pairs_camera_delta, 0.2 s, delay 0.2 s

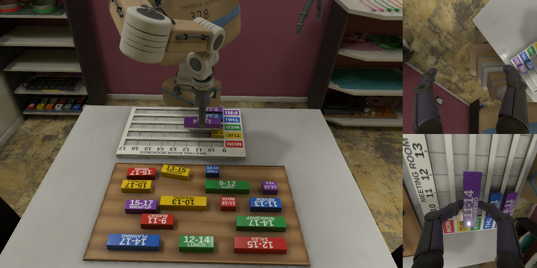R 4 -44 999, 0 67 74, 3 -74 67, 24, tips 0 -19 146, 0 22 146. L 373 -382 1064, -1 78 63, -67 47 -58, 126, tips 0 75 146, 0 -74 147. Base. Camera 661, 0 -78 -63

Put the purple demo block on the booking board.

R: position x=-1 y=+0 z=+0 rotation rx=+0.0 ry=+0.1 rz=-0.1 grip=-15 thumb thumb_x=+0 thumb_y=+17 thumb_z=-7 index index_x=+0 index_y=-25 index_z=-10 | L: position x=-1 y=-1 z=+0 rotation rx=+0.0 ry=+0.1 rz=-0.1 | base forward=-56 left=+18 turn_left=+0.3
